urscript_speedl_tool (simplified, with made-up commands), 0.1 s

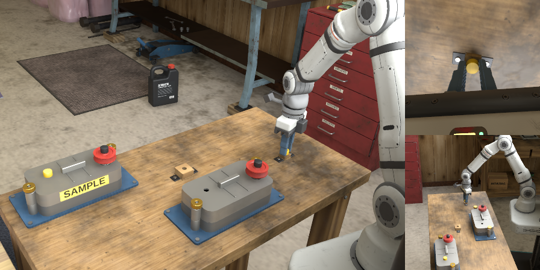R 296 716 1137, 0 100 0, 60 0 80, 20. Base. Camera 746, 3 51 86, 100 -6 0

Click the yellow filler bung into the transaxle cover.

speedl(in_tool([0.004, -0.033, -0.124, 0.00, 0.00, 0.00]), a=5)
rq_move(255)
set_base([0.000, 0.000, 0.00])
